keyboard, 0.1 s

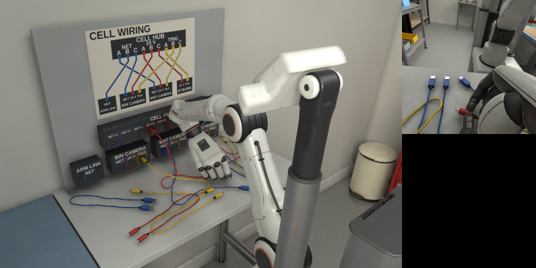R 101 763 1093, 40 91 14, 34 0 -94, 0, tips 24 51 154, 26 79 156, 9 62 96, -14 57 86, -30 57 77. Base. Camera 772, 1 47 88, 100 -1 0

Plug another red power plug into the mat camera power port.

> r11 ring 0 0 -1
